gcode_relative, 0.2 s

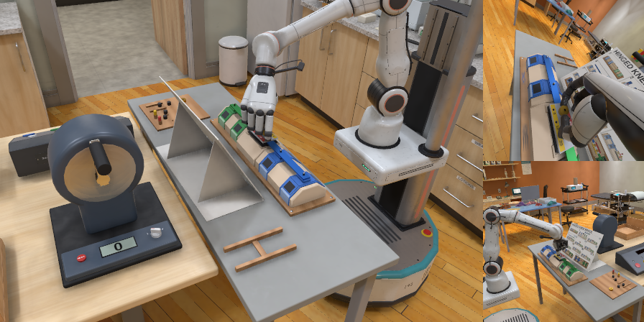R 553 0 93, 0 3 -100, 57 82 3, 5, tips 16 47 155, 32 84 157, 9 62 100, -14 58 89, -31 57 79. Base. Camera 1107 1013 825, -34 -73 -59, -91 41 2

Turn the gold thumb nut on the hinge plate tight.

G91 G1 X0.0 Y0.0 Z0.0 A0.0 B0.0 C0.0 S0.0
M100 (thumb) 3.4 -0.5 0.1
M100 (index) -2.7 0.4 0.1
